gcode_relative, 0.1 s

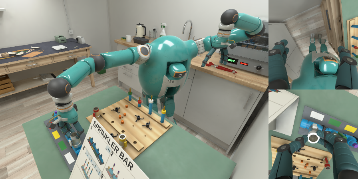R 415 -694 134, 1 1 -100, -70 -71 -1, 20, tips 0 -21 145, 12 16 146, -12 17 146. L 326 97 331, 0 0 -100, 0 -100 0, 126, tips 0 75 145, 12 -74 147, -12 -74 147. Base. Camera 899 -597 635, -79 29 -53, 34 94 2

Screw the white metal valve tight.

T1 G91 G1 X-0.4 Y0.2 Z0.0 A0.1 B0.1 C-7.6 S5.4
